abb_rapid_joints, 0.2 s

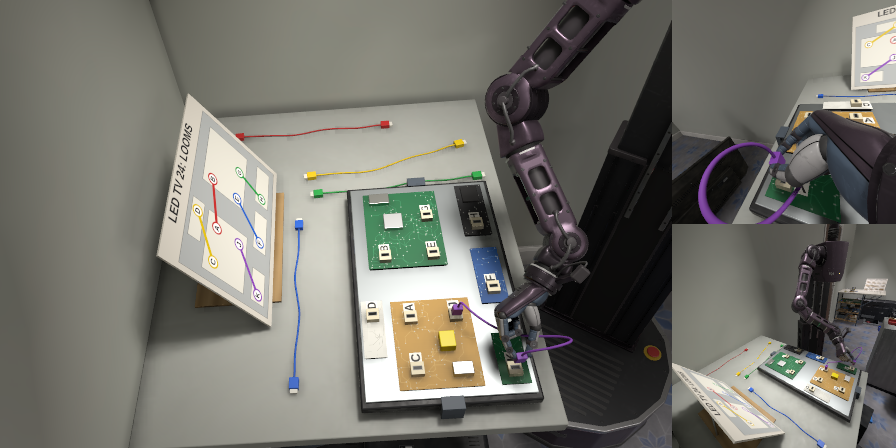R joints 24 29 -76 77 -38 -55 172, 499 -110 109, 64 47 -61, 59 -81 0, 7, tips 12 24 104, 13 49 105, 5 38 53, -9 36 47, -19 36 42. Torso joints 925. Base. Camera 1019 -71 1040, -50 -38 -78, -55 83 -6
MoveAbsJ [23.6,28.9,-75.6,77.4,-38.4,-54.8,172.3], vmax, fine, tool0;
g_MoveTo 6.7;
Set_thumb [11.6,24.1,104.1];
Set_index [13.2,49.0,105.3];
Set_middle [5.1,37.8,52.8];
Set_ring [-8.9,35.7,47.1];
Set_little [-18.5,35.5,42.4];
Set_torso [925.2];
Set_base [0.0,0.0,0.0];

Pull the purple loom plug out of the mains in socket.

MoveAbsJ [21.2,27.1,-72.0,74.2,-41.4,-52.4,172.3], vmax, fine, tool0;
g_MoveTo 0.0;
Set_thumb [14.4,41.5,98.9];
Set_index [17.2,30.0,97.3];
Set_middle [5.0,37.8,52.7];
Set_ring [-9.1,35.8,47.0];
Set_little [-18.0,35.1,42.8];
Set_torso [926.5];
Set_base [0.1,0.2,0.0];
